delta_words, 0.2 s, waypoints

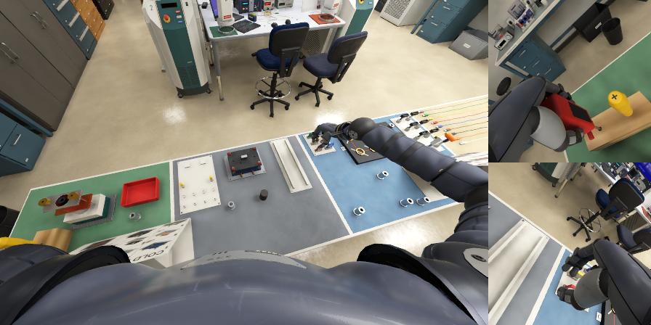R 334 582 459, 0 100 0, -25 0 97, 25, tips 15 27 125, 24 67 126, 6 66 125, -10 40 66, -22 39 60. L -726 515 -25, 0 100 0, 98 0 19, 36, tips 16 -20 124, 21 -72 125, 4 -72 125, -12 -70 122, -28 -68 109. Base. Head 0 59. Camera 734, 0 85 52, 100 0 0

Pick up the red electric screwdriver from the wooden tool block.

R right 0 open 1t500500500m500500500r500500500l500500500 L right 3 up 36 away 2 tipaway 0 close 15t501469490i499517495m501509497r501504499l500500500 B500500499
